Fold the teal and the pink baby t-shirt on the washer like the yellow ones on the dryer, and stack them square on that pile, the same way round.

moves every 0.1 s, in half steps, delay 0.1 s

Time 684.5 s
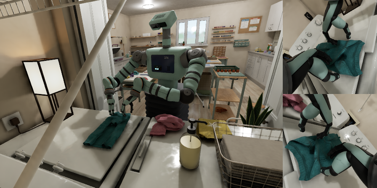C520 R448604449500600495511495401040t513513604i518566605m503566605e438580543 L473604443497600497575504566040t513487604i518434605m503434605e560576431

R512496546500496500500 L517496542499504502500e501510508
R510498539 L515498535e499508507
R509500528 L511500527e499506507
R506504518500498500500 L508506519e499506507
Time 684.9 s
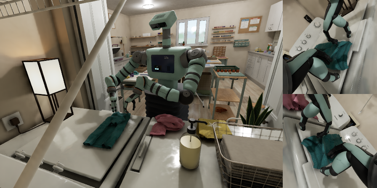C520 R450604458500600495513495401040t513513604i518566605m503566605e438580553 L476604452496600497576505564040t513487604i518434605m503434605e561579433

R507514511 L504514511
R508522506 L502522507
R506524505e518518507 L501522506
R505516504 L502516504
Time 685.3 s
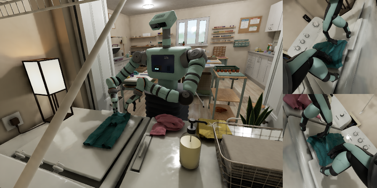C520 R451608461500600495513495401040t513513604i518566605m503566605e439582556 L477609454496600497577505564040t513487604i518434605m503434605e561580435

R503506503 L503506503
hold
R503498500 L503498500
hold
R503498500 L503498500499502502500
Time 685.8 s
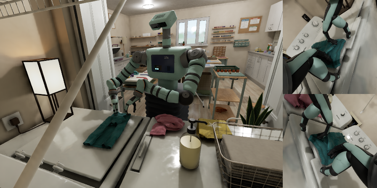C520 R451610461501600495513495401040t513513604i518566605m503566605e441584557 L476610455496600497576505564040t513487604i518434605m503434605e561581436

R503502500497500500500 L503502500497502503500
R504504501496500499500 L503506500497500503500
R503506503496500499500 L503506503497500503500
R502506501496500499500 L503504503497502503500
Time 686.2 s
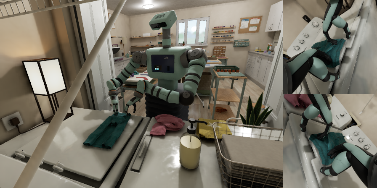C520 R451611461501600493513493401040t513513604i518566605m503566605e442584558 L476612454495600495577507564040t513487604i518434605m503434605e562581435

R502504501 L503504500
R503502500
hold
L502502501m500501500
Li500501501
